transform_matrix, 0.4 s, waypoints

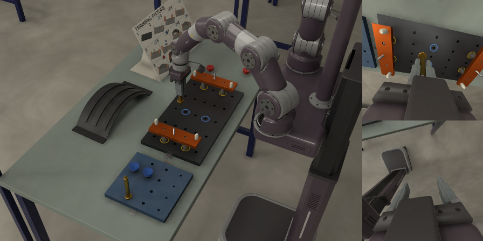R 76 -442 301, 0 -1 -100, 0 -100 1, 74. L 498 23 186, -1 1 -100, 0 -100 -1, 16. Base. Camera -126 1232 1320, 33 -64 -69, -89 -46 0
right matrix: 1.000 -0.003 0.000 0.076 -0.003 -1.000 -0.007 -0.442 0.000 0.007 -1.000 0.301; gripper: 0.074
left matrix: 1.000 0.004 -0.008 0.498 0.004 -1.000 0.005 0.023 -0.008 -0.005 -1.000 0.186; gripper: 0.016
base: 0.000 0.000 0.000

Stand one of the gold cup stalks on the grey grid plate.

right matrix: 1.000 -0.003 0.001 0.076 -0.003 -1.000 -0.007 -0.442 0.001 0.007 -1.000 0.301
left matrix: 1.000 0.004 0.000 0.502 0.004 -1.000 0.003 -0.029 0.000 -0.003 -1.000 0.128; gripper: 0.000
